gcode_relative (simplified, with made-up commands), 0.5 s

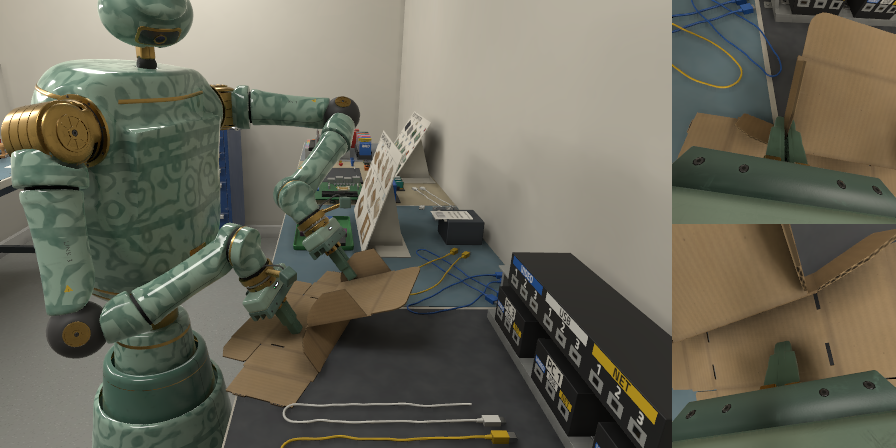R 401 -51 820, 43 24 -87, -1 -96 -27, 0. L 472 96 885, 65 -1 -76, 0 -100 1, 2. Base. Camera 748 -819 1340, -30 89 -34, 94 33 2

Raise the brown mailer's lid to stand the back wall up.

T1 G91 G1 X0.0 Y0.0 Z0.0 A0.0 B0.0 C0.0 S0.3
T2 G91 G1 X-26.0 Y0.4 Z-20.3 A-0.1 B-11.8 C0.1 S0.0
